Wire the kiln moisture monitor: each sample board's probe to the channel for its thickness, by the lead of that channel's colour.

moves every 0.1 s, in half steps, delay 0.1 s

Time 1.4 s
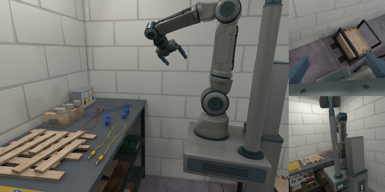C514 R546520518563567539573466441110e585466454

hold
B500500498
B501500492
B501500482
B502500472
B502500464
B503500457
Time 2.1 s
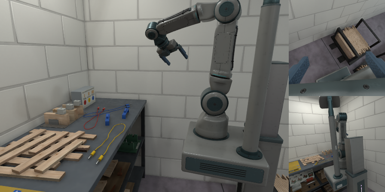C514 R549520521565567536570466437110e585466455

R500500502 B504500449
B505500442
B505500436
B505500430
R502500500 B505500425
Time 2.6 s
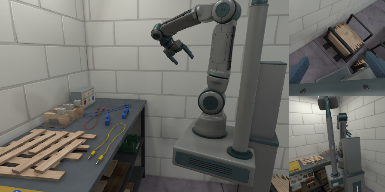C514 R562520529571567522556466424110e584466458

B506500420
B506499417
B506499414
B506499413
B507499413
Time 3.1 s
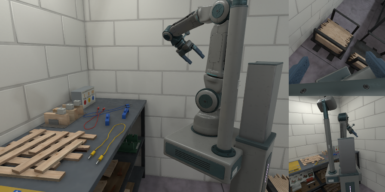C514 R584520536574567501532466411110e584466461

B507499413
B506499414
B506499416
B506499420
B506499424
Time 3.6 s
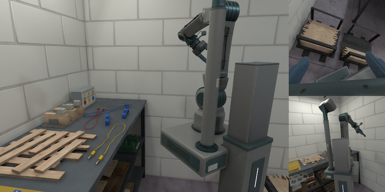C514 R608520536571567478503466406110e585466464

B505499429
B505500435
B504500441
B504500448
B503500455
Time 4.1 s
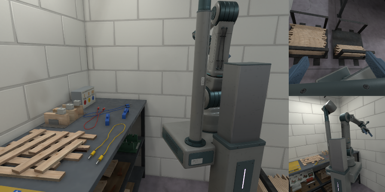C514 R625520531563567462480466408110e587466467

B502500463
R498500500 B502500471
B502500480
B501500489
B503500497
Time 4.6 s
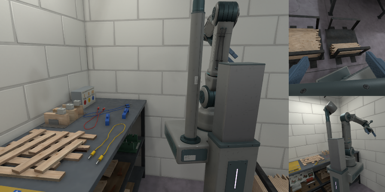C514 R633520527559567455470466411110e587466468

B513500500
B528500501
B543500501
B553500502
R499500502 B559500502
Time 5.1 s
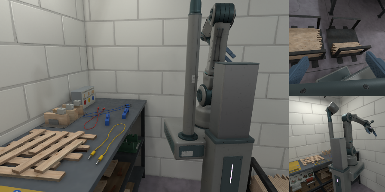C514 R632520540559567455470466411110e586466483

B560500502
B556500501
B547500501
B533500500
B517500500
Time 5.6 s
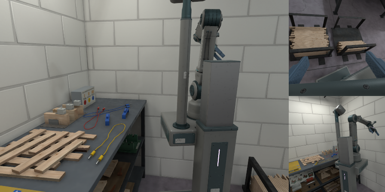C514 R630520569559567455470466411110e584466510

B505500502
B501500508
B503500517
B505500527
B508500537
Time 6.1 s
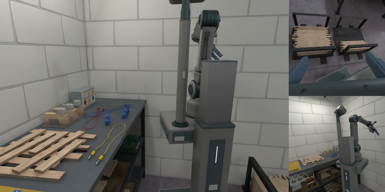C514 R628520573560567457473466410110e584466512

B509500545
R499500502 B511500553
R499500502 B512501559
B514501566
B515501572
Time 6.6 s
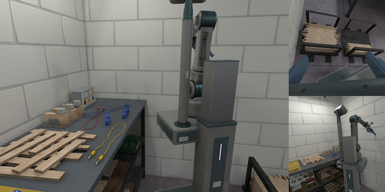C514 R613520585567567468490466406110e581466518

B516501577
B516501581
B517501584
B517501586
R498500500 B518502588
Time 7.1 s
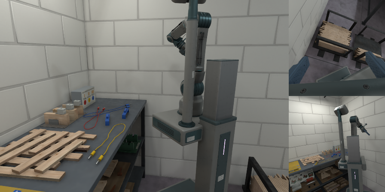C514 R587520599573567488516466407110e574466526

B518502589
B518502587
B517502584
B517502581
B516502577
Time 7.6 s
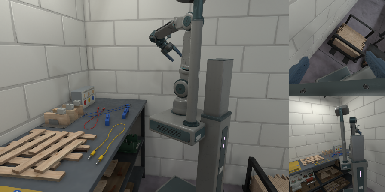C514 R555520605573567511544466417110e565466531

B515501572
B513501566
B512501560
B511501554
R502500501 B510501546
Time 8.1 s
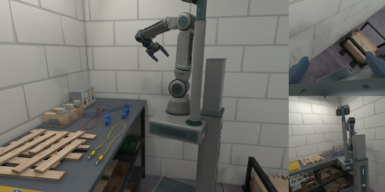C514 R529520602568567529563466430110e558466533

B508501538
B506501529
B504501520
B502501511
hold
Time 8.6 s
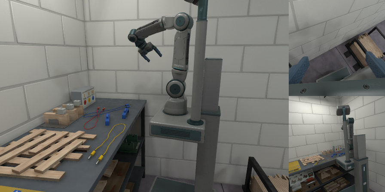C514 R518520599564567536570466437110e555466534

hold
hold
hold
R498500500 B500500500
R493504504500498500500
R478510509502496501500
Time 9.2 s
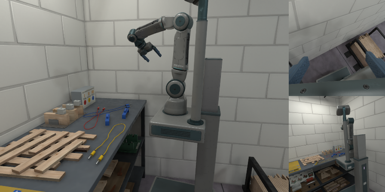C514 R517520599564567537571466438110e554466534

R460518515505494503500
R441526522505490503500
R424536526505486505500
R408544530506484507500
R396554528508482506500
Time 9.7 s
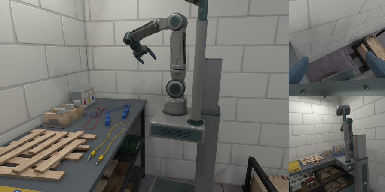C514 R503526604559568544577471443110e541466537

R383564527508478508500
R370572522509476510500e401518507
R362580516509474510500e393526498
R356590507509472510500e389534491
R354598501509470512500e392542488
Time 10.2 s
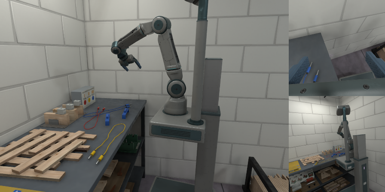C514 R471545610544567560588480458110e515472539

R357602492507470513500e395548481
R360606481505468513500e398554475
R367608474505468511500e404558469
R377606467503468512500e412560465
R389602462502470510500e423562462
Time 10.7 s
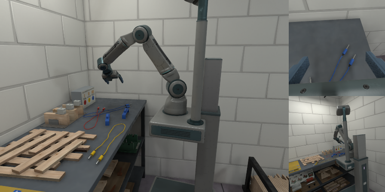C514 R435572606519567572598491482110e489486532

R402598459500472510500e434562462
R414592458500474508500e444560464
R429580461500478508500e453552466
R444568464499482506500e462546470
R456554469497484505500e474536475
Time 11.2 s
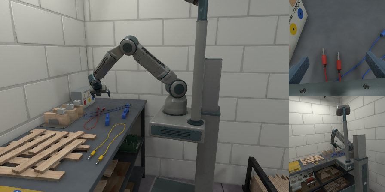C514 R412595596498567574600498504110e474501523

R468540477499488502500e481528482
R483522488499492502500e489516488
R492510494
hold
hold
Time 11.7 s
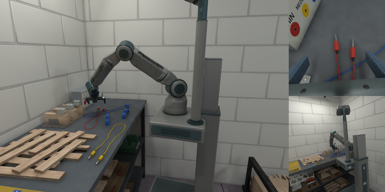C514 R406603592492568573599500511110e471505520

hold
R500508516500500500460
R497520531500498500460
R493538551500498500460
R491550558500496500460
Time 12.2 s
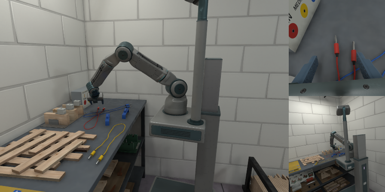C514 R406607597491568573599500512065e469509523

R492556555500496500467
R494550543
R496538526500498500500
R499528515
R499516506
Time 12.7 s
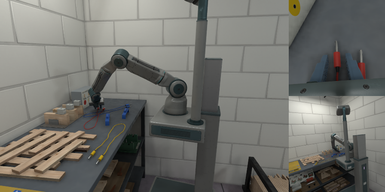C514 R404618607490568572599500514032e463518528

hold
hold
R500502500500500500468
R500500500
hold
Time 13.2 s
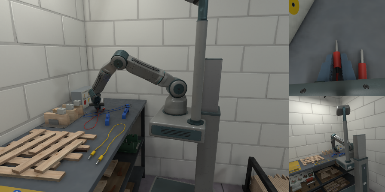C514 R404619607489568573599500514013e463518528

hold
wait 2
R500482500498494499500
R498462500498486499500
R496444499493470497500
R495436497491452496500
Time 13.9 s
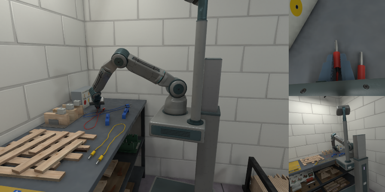C514 R404614607485569571598499521013e467511529

R498428499489440496500
R500428502491434496500
R498436509494430499500
R496456517497430503500e546458555
R482500521499432504500e498506533
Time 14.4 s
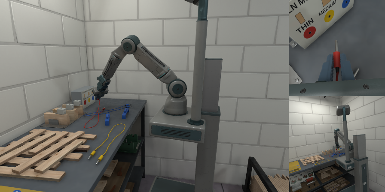C514 R403597608453574548571500570013e481493540

R465536518502432508500
R455554510504436509500
R458548506505444511500
R466536504504462509500
R472528502501478506500
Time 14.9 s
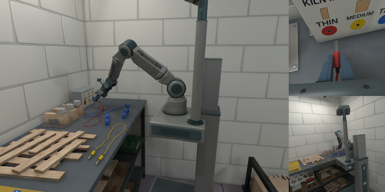C514 R395606612430570517524500597013e471507548

R484516500
R494506501500498502500
R500498500
hold
R500500500500500500500
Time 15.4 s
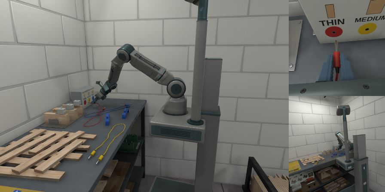C514 R392608612428568513517500598013e470509550

R494500499500498500500
R489498498500498502500
R487498499500498502500
R490498500500498502500
R486498501
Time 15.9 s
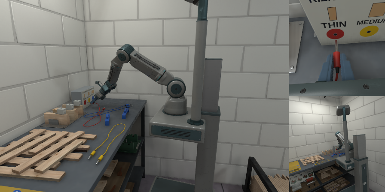C514 R389608611427567512516500599013e469510550

R484500504
R482500504
R482500504
R481498505
R478500503
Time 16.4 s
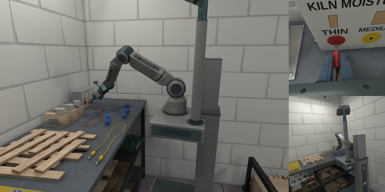C514 R385608612427567512516500599013e468512551

R474500504
R472500504
R468500505
R468500505
R464500506
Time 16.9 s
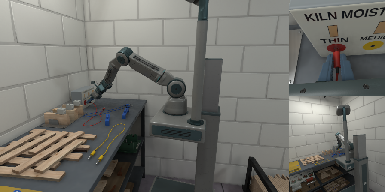C514 R381608613428568511516500599013e467515552

R464500506
hold
hold
R486500501
R494500499
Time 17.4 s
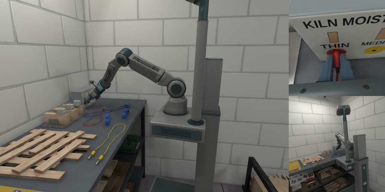C514 R379608613428568512516500599013e466516553

R500500500
R506500499
hold
hold
R501500498500498500519
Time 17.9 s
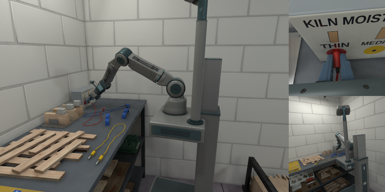C514 R379608613427567512516500599013e466515552

R501498498
R510484498500500500500
R521470495500506500500
R537458489500524500500
R548456485500546500500
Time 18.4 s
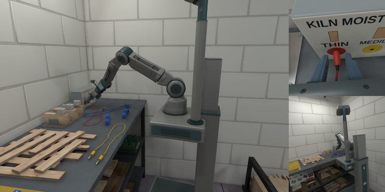C514 R382604613427567514519500598032e469509549

R555460479500560498500
R560468474500566498500
R561478469500570498500
R561488461500570498500
R559498455500570498500
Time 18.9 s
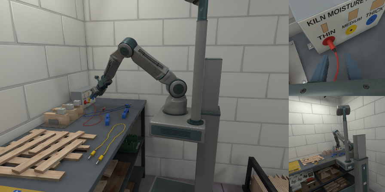C514 R397596606446568549567500574032e475500524

R559508453500572498500
R555520452500572498500
R551528453500570498500
R546538459498566499500
R537542467498558500500
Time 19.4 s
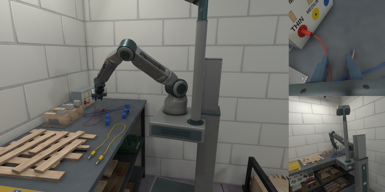C514 R411600594485569571598500521032e473507507

R525542482500538500500
R513536495500520498500
R506520501
R502508501500502500500
hold
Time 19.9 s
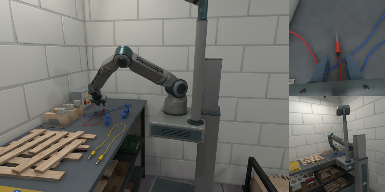C514 R415608591503570572600500497032e470514506

hold
R501506512
R502514524500498500500
R502526536
R504534542500496500500
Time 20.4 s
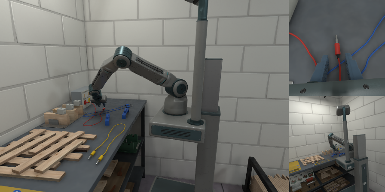C514 R416610594502569572600500497032e468516508

R503534538500496500500
R502532528
R502526518500498500500
R501520512
R499512506
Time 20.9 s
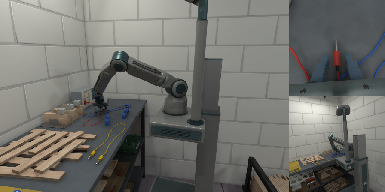C514 R416618602500569572600500500032e464521512

hold
hold
R500500500500500500469
hold
hold
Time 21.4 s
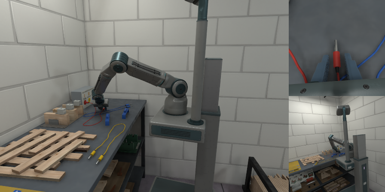C514 R416619602500569572600500500013e464522512

hold
hold
hold
R500482500499502504500
R498464499496506511500
R495448495489516525500
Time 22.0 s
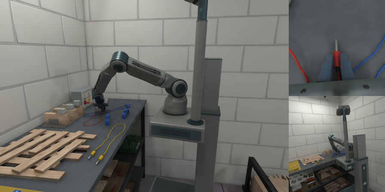C514 R416615602499570571600503498013e465518512

R492442494483524541500
R488434491479532550500
R485428487478536554500
R479426482474540555500
R474430477472540554500
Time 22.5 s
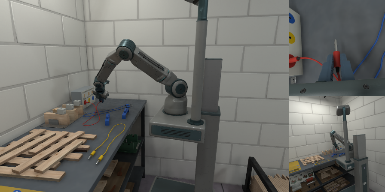C514 R412598599485579560585541467013e476501517

R469432474471540552500
R465434471471540552500
R459438466469540550500
R456442463466540549500
R452448462464542547500
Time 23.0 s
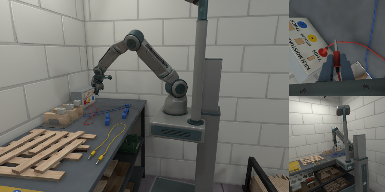C514 R403582591467582546541556428013e486490521

R447452459464542547500
R443460458461540546500
R438466455459538544500
R434480456459538544500
R432492456459538543500
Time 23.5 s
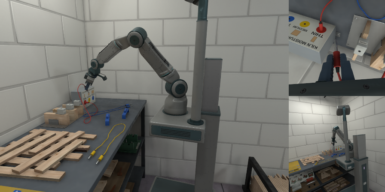C514 R388572579448579533490533406013e488487523

R438508463460534538500
R447520475463528533500
R464526488474518522500
R478524495486510511500
R489514496
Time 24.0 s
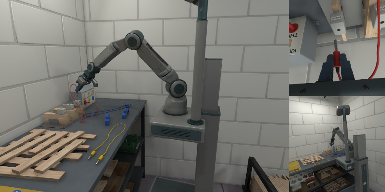C514 R376576573436572525465501406013e484491528

R496506501499502502500
hold
hold
hold
R500504498
R499510496
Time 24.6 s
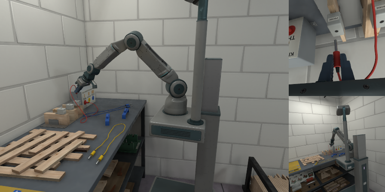C514 R375577573435572525464500407013e483491528

R499514496
R499514496
R500514498
R502516500
R502518500
